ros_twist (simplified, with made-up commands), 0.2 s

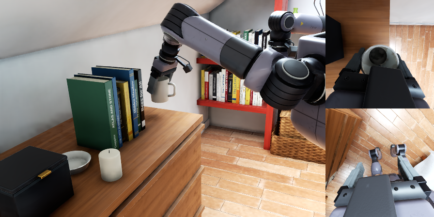R 336 58 145, 0 0 -100, 0 -100 0, 94. L 610 389 112, 34 23 -91, 57 -82 1, 79. Camera -493 690 455, 90 -26 -35, -29 -96 -5

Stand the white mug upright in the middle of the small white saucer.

right_twist: {linear: {x: 0.000, y: 0.000, z: 0.000}, angular: {x: 0.00, y: 0.00, z: 0.00}}
right_gripper: {position: 0.094}
left_twist: {linear: {x: -0.140, y: -0.012, z: 0.019}, angular: {x: 0.00, y: 0.00, z: 0.06}}
left_gripper: {position: 0.069}
